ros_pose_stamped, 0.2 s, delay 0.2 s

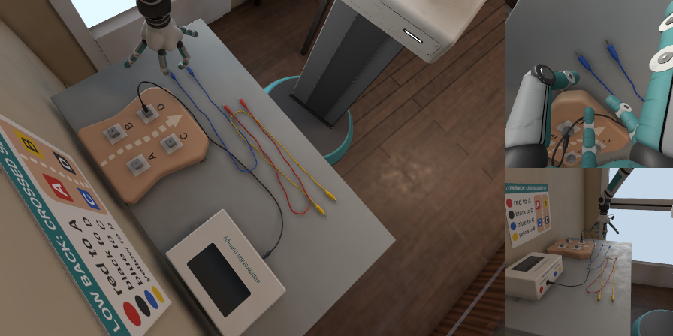R 528 -373 101, 2 1 -100, 26 97 1, 53, tips 0 -34 146, 113 -37 129, 21 28 147, -20 27 147, -111 -36 131. Base. Camera 828 105 804, -29 -10 -95, -64 76 11
pose: {position: {x: 0.5281, y: -0.3732, z: 0.1011}, orientation: {x: 0.130, y: 0.991, z: 0.006, w: 0.007}}
gripper: {position: 0.0526}
thumb: {thumb_x: 0.0000, thumb_y: -0.0343, thumb_z: 0.1464}
index: {index_x: 0.1129, index_y: -0.0368, index_z: 0.1289}
middle: {middle_x: 0.0206, middle_y: 0.0282, middle_z: 0.1471}
ring: {ring_x: -0.0198, ring_y: 0.0272, ring_z: 0.1468}
little: {little_x: -0.1111, little_y: -0.0361, little_z: 0.1308}
base: {forward: 0.0000, left: 0.0000, turn_left: 0.000}

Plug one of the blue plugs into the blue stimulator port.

pose: {position: {x: 0.5240, y: -0.3853, z: 0.0656}, orientation: {x: 0.119, y: 0.993, z: 0.007, w: -0.002}}
thumb: {thumb_x: 0.0000, thumb_y: -0.0346, thumb_z: 0.1465}
index: {index_x: 0.1128, index_y: -0.0372, index_z: 0.1292}
middle: {middle_x: 0.0206, middle_y: 0.0281, middle_z: 0.1472}
ring: {ring_x: -0.0198, ring_y: 0.0273, ring_z: 0.1467}
little: {little_x: -0.1132, little_y: -0.0367, little_z: 0.1287}
